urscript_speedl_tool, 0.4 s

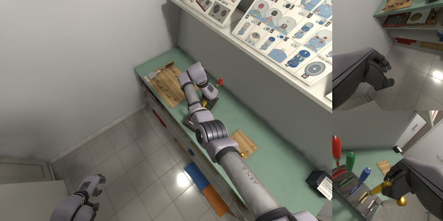R 248 668 408, 0 100 0, 90 0 -43, 19, tips 14 29 124, 22 63 125, 5 64 125, -12 43 56, -28 40 51. L -339 779 -64, 3 98 -21, 7 -21 -98, 26, tips 15 -26 124, 22 -68 126, 5 -68 126, -11 -40 66, -27 -38 59. Base. Camera 993, 0 90 44, 100 0 0

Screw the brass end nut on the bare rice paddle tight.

speedl(in_tool([0.003, 0.000, 0.000, 0.00, 0.00, -0.73]), a=5) # right
rq_move(189) # right
set_thumb([0.000, -0.013, 0.000]) # right
set_index([0.002, 0.012, 0.000]) # right
set_middle([0.000, 0.013, 0.001]) # right
set_ring([0.000, 0.000, 0.000]) # right
set_little([0.000, 0.000, 0.000]) # right
speedl(in_tool([0.000, 0.000, 0.000, 0.00, 0.00, 0.00]), a=5) # left
rq_move(184) # left
set_thumb([0.000, 0.000, 0.000]) # left
set_index([0.000, 0.000, 0.000]) # left
set_middle([0.000, 0.000, 0.000]) # left
set_ring([0.000, 0.000, 0.000]) # left
set_little([0.000, 0.000, 0.000]) # left
set_base([0.000, 0.000, 0.000])
